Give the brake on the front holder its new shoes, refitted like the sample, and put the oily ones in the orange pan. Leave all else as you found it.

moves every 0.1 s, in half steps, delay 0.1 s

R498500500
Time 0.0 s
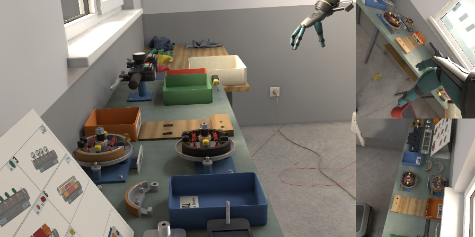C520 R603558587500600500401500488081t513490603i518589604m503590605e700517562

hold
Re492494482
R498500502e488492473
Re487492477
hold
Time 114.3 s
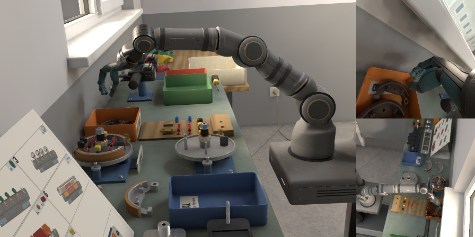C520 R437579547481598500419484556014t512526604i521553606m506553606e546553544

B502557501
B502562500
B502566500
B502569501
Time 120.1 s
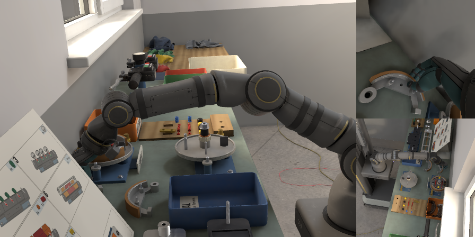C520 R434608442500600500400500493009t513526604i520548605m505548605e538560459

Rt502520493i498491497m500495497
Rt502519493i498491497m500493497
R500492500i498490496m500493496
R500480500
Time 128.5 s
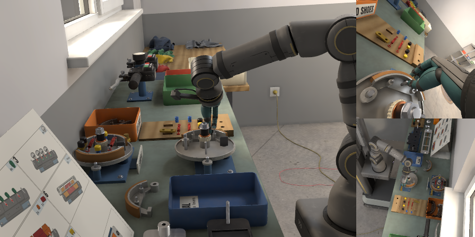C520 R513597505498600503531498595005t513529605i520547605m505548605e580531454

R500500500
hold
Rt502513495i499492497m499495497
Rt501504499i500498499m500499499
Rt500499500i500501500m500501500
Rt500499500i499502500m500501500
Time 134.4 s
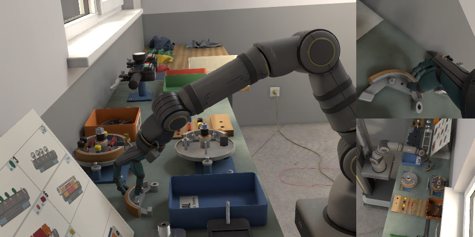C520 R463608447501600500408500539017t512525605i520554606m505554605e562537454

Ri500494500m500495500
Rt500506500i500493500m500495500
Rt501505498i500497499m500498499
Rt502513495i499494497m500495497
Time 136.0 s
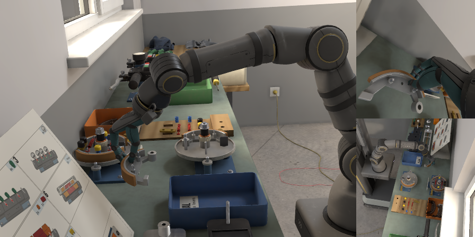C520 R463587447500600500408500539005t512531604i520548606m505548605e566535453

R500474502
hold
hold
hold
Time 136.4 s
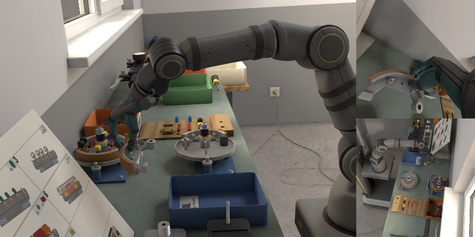C520 R463581447500600500408500539005t512531604i520548606m505548605e566535453

hold
B499497500
B496490500
B491480500
B486469500
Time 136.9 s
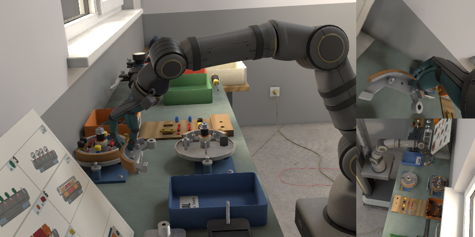C520 R464581448501600500408500539005t512531604i520548606m505548605e566535455

B482459500
B479451500
B476445500
B474441500
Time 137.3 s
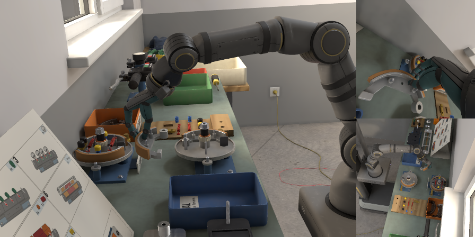C520 R471581465501600500408500539005t512531604i520548606m505548605e574535471

B473439500
B473439500
B474441500
B475445500
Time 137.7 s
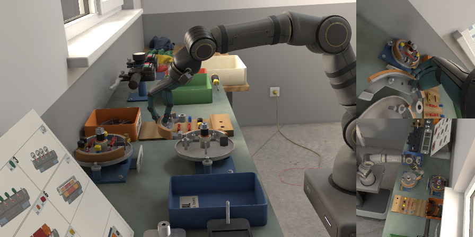C520 R484581494500600500408500539005t512531604i520548606m505548605e588535503

B478451500
B482458500
Rm500493497 B486467499
B490477499
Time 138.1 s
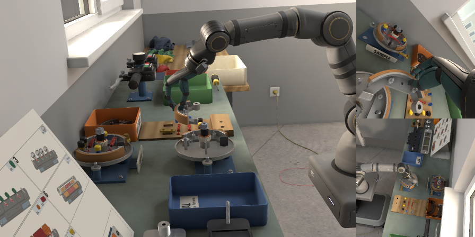C520 R492581512500600500408500539005t512531604i520548606m505548605e594535518

B495488500
hold
hold
hold
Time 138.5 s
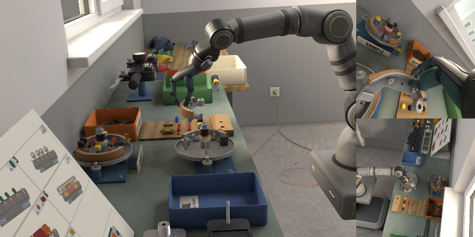C520 R495581519500600500408500539005t512531604i520548606m506548605e597535524

hold
R500496500
R501488494500494500500
R503480488500486500500
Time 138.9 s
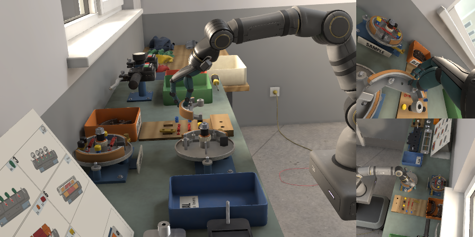C520 R495581518500600500408500539005t512531604i520548606m506548605e597535524

R505476479498474500500
R506478473498466500500
R506482464498460502500
R507486460498456502500
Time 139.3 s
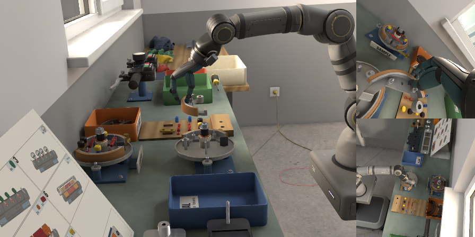C520 R496577514501600500403501524005t512531604i520548606m506548605e598535524

R507490459498454502500
R507492460498454500500
R507494460498454500500
R507496460498454500500
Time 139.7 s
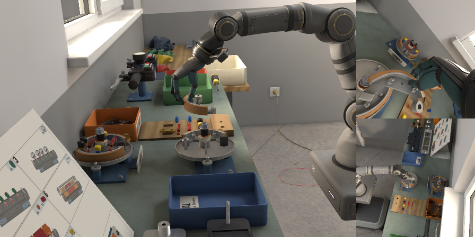C520 R497576507500600499400500497005t512531604i520548606m506548605e600534525

R507498460498454500500
R507498460498456500500
R507500460498456500500
R507500460496454499500
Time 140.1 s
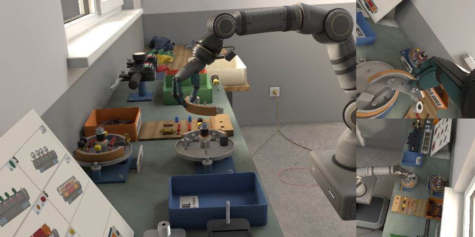C520 R498576499501600498405500469005t513531604i520548606m506548605e599535527

R507502459496454499500
R507504460498454500500
R507504459498456498500
R507506460498456498500
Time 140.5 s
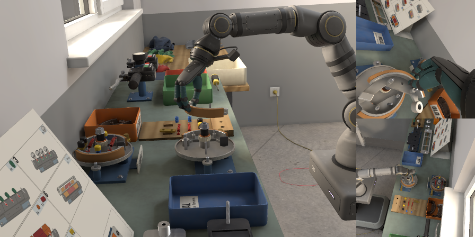C520 R499576492502600498417500444005t513531604i520548606m506548605e595537529

R507508459498454498500
R507510460498454500500
R507512460498454500500
R507514460498456498500
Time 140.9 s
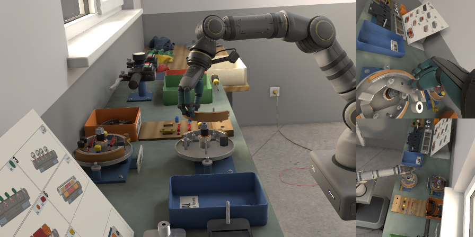C520 R501578484503600497438500422005t512531604i520548606m506548605e587542531

R507518460498456498500
R507522460498458498500
R507524467498462500500
R506526473500470500500
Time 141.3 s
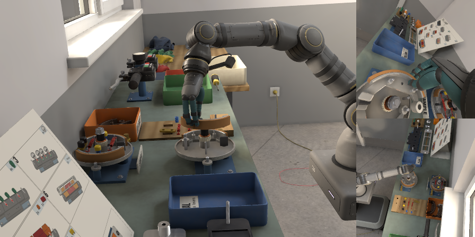C520 R502581478505600498458500409005t512531604i520548606m506548605e581546531

R504526482500480500500
R502522490500488498500
R501514496
hold
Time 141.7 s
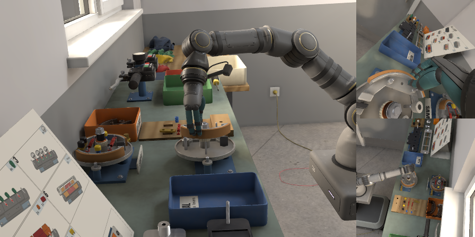C520 R503586474506600499469500405005t513531604i520548606m506548605e578549530

hold
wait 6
R500502502502500502500
R500506502503500503500
R502510502505498503500
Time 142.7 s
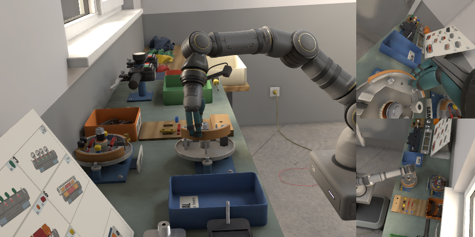C520 R503586474506600499469500405005t512531604i520548606m506548605e577550530

R502510500
R500510500
R500510500e496504507
R500510502
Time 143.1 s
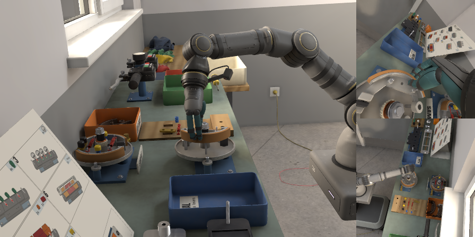C520 R503588474504600501470502405005t513531604i520548606m506548605e578549530

R500510502
R500510500500502500500
R500512500
R500512502
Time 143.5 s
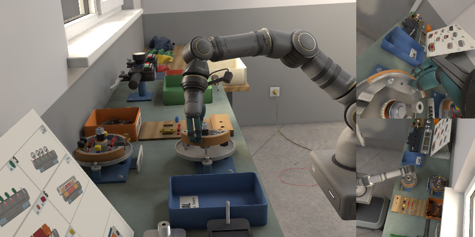C520 R503590474504600501470502405005t513531604i520548606m506548605e577550531

R502512502
R502512502500498500500
R500512502
R500512500500498500500
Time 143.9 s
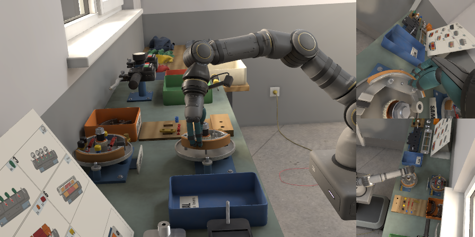C520 R503593474504600501469502405005t513531604i520548606m506548605e577550532

R500514500
R502514500
R502512502500498500500
R500510502
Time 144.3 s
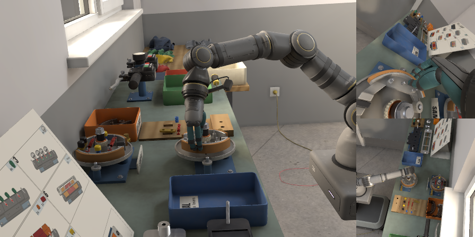C520 R503595474504600501470502405005t513531604i520548606m506548605e577550532

R500508502
R500508500
hold
R502502500
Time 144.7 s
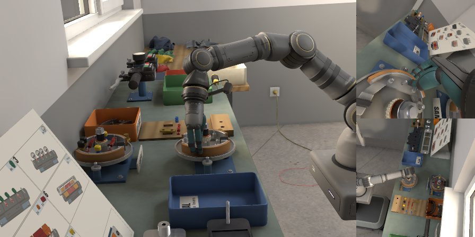C520 R503597474504600501471502404005t513531604i520548606m506548605e577551532

hold
hold
R500498502
hold
Rt502510497i499494498m499496499
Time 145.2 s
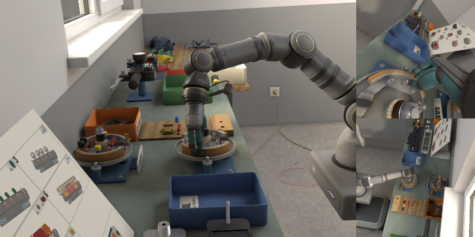C520 R503598474504600501471502404005t513531604i520548606m506548605e577551533

Rt499500500i500499500m500499500
Rt500499500i500501500m500501500
Rt500499500i500502500m500502500
Rt500499499i500502499m500503499
Rt500498500i500503500m500503500
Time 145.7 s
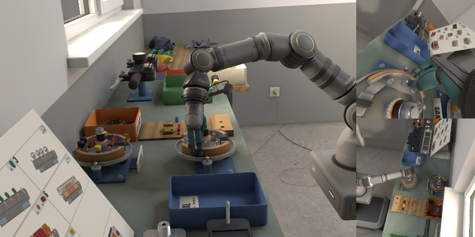C520 R503598474504600501471502404009t512529605i520550606m506550605e577551533

Rt500496500i500504500m500503500
hold
hold
hold
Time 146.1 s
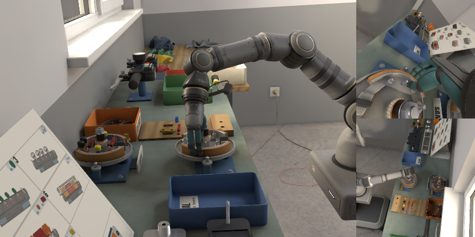C520 R503598474504600501471502404015t512526605i520553606m506553605e577551532

R500488500
R500464500i500499500
R500438508500502500500
R499416524500508500500
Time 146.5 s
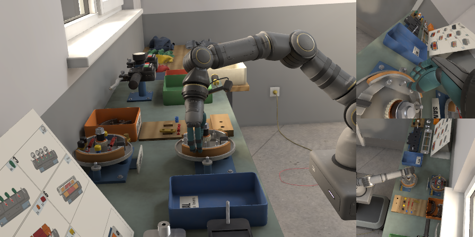C520 R503594474504600501471502404016t512525605i520554606m506553605e577551532

R499418553500518502500
R498432584499530504500
R499456608499540504500
R498478620499544504500
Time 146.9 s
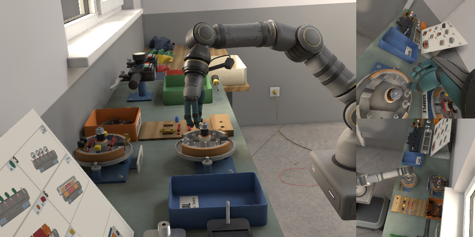C520 R502581484502600501459502409016t512525605i520553606m506553605e581547533

R497498624499546506500
R497510626501546506500
R497518626501546504500
R497524626501546504500
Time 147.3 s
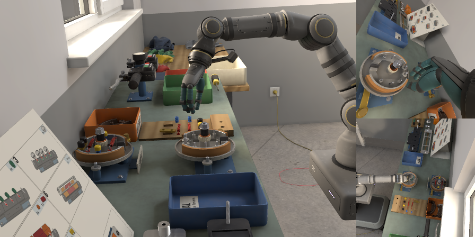C520 R502581506499600500436499423016t512525605i520553606m506553605e593540538

R497530624501546504500
R497534624503544505500e534492514
R497538624503544505500e528496514
R497540624503544505500e521498515
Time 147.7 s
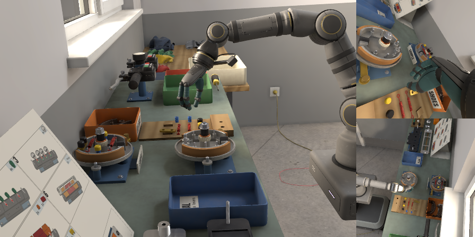C520 R501586528497600501417498444016t512525605i520553606m506553605e600538540

R498544622503546505500e513500513
R496548620503546505500
R497548608503540505500
R496542591503534503500
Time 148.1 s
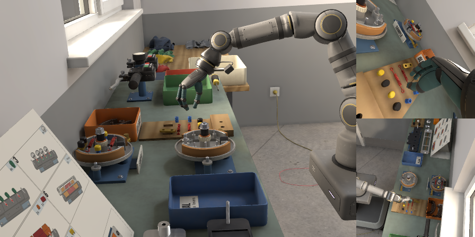C520 R500594549494600503405496468016t512525605i520553606m506553605e603538543

R498536565503524503500
R499528541502516500500
R499518522502508500500
hold
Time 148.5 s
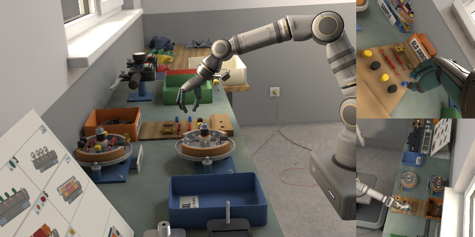C520 R500600560494600506402495482016t512525605i520553606m506553605e602539545

hold
hold
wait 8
R498516498
R499530496
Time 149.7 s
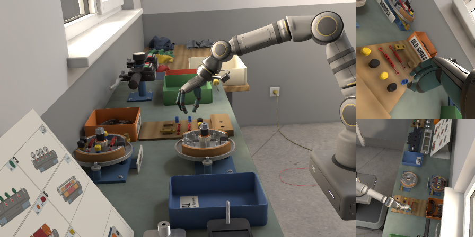C520 R500601561494600506402495483016t512525605i520553606m506553605e602539546

R499534496
R500528498
R500516500
R500508500
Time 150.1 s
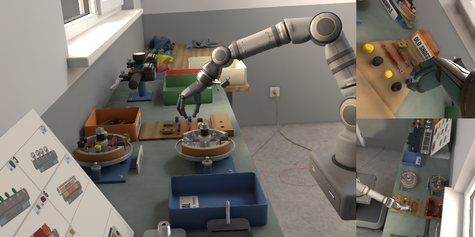C520 R500606560494600506402495483016t512525605i520553606m506553605e601540546

hold
hold
hold
Rt500506500i500494500m500495500
hold
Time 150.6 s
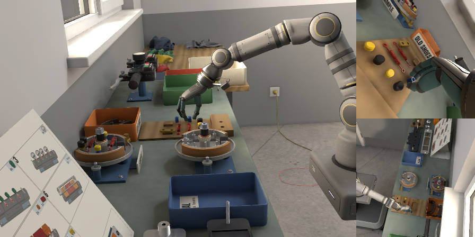C520 R500607560494600506402495483016t512525605i520553606m506553605e601540547

Rt500506500i500493500m500495500
Rt500502500i500493500m500499500
Rt501504499i499497499m500498499
Rt501508497i499497498m500496498
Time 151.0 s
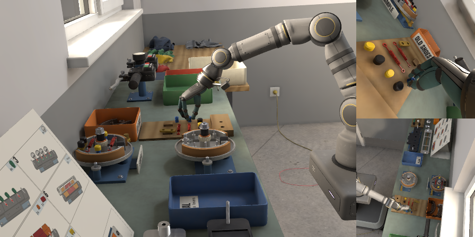C520 R500607560494600506402495483007t512529605i521546607m506550606e601540547

R500494500t501507498i499499499
R500486500m500497499
R495472485
R487462458i499498499
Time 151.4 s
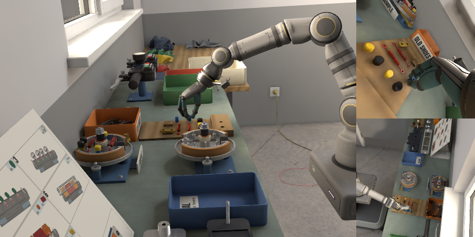C520 R500605560494600506402495483006t513530605i520547606m506550606e601540546

R479456426500500502500
R477454399
R483456382
R493458372
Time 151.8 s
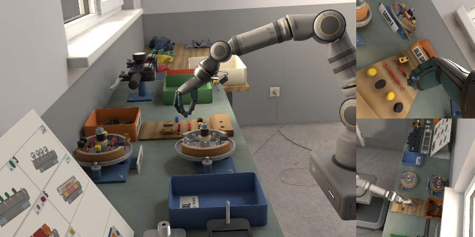C520 R497598547493600506402494483006t513530605i520546606m506550606e601537541

R504462370
R516464370
R528468373t499506498m499496498
R538472375t499505498
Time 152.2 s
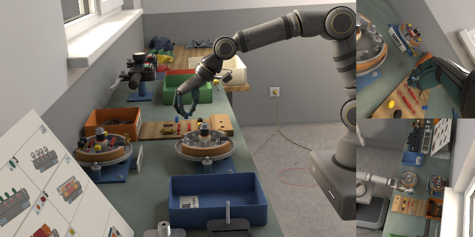C520 R498591524493600506402494483006t513530605i520546606m506550606e603534530

R543478387t499506498i500498499
R543486407t500507498
R537494432m500496498
R525502458t500506498
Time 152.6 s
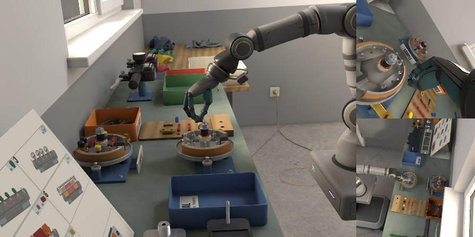C520 R505588505492600506402494483005t512530604i520546605m505550605e610531522

R515506477t500504499i500499500
hold
Rm500496499
hold
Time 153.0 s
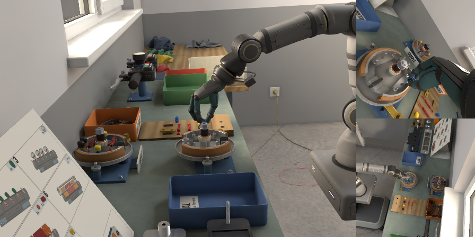C520 R508588501493600506402494483005t512530605i520546605m505550605e613530519

hold
hold
hold
R500498502500500502500
hold
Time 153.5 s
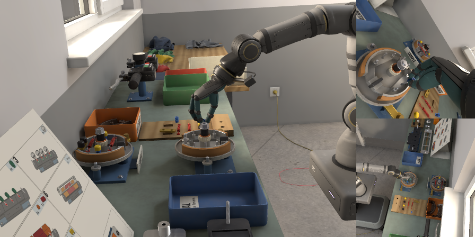C520 R508588501493600506402494483006t512530605i520546605m505550606e613530519

hold
hold
R498502502
R498504502502500498500
R496508501
